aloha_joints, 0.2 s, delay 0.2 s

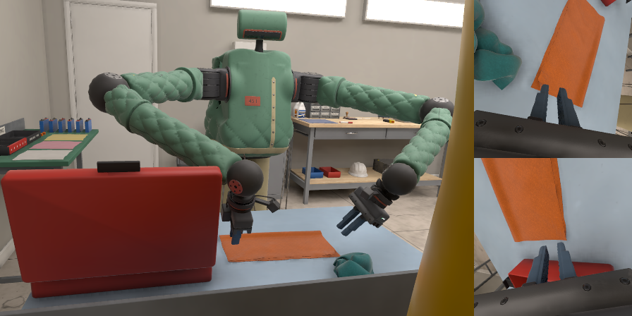R joints 89 42 -109 91 -74 86 137, 756 -241 78, -41 0 -91, 91 -1 -41, 16. L joints 83 40 -102 93 122 -60 -38, 761 84 84, -29 -54 -79, -91 -11 40, 16. Torso joints 757. Base. Camera 1623 -450 504, -95 23 -22, 22 97 4
[1.446, 0.700, -1.788, 1.624, 2.127, -1.054, -0.667, 0.15, 1.551, 0.729, -1.901, 1.591, -1.283, 1.499, 2.386, 0.14, 0.757, 0.000, 0.000, 0.000]

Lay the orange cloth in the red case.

[1.452, 0.702, -1.790, 1.626, 2.132, -1.057, -0.666, 0.15, 1.563, 0.727, -1.911, 1.591, -1.273, 1.498, 2.384, 0.14, 0.757, 0.000, 0.000, 0.000]
